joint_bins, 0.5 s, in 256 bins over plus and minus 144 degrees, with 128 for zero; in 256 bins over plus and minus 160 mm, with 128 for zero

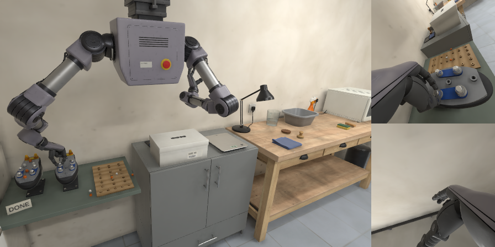R joints -47 18 140 42 64 -153, 237 -423 664, 2 -73 68, 82 40 41, 96, tips 15 -12 123, 26 105 124, 5 106 125, -16 106 122, -40 102 103. L joints -27 47 91 89 -52 -84, 248 442 189, 0 0 -100, -47 88 0, 6, tips 16 -31 124, 22 -59 125, 5 -45 62, -12 -43 56, -28 -40 51. Torso joints 755. Base. Camera -971 302 813, 83 -43 -34, -45 -89 3

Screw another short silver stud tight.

128 128 128 128 128 128 255 128 128 128 128 128 128 128 128 128 128 128 128 128 128 128 118 124 136 104 151 172 29 128 131 128 128 124 129 128 128 128 128 128 128 128 128 128 128 128 128 128
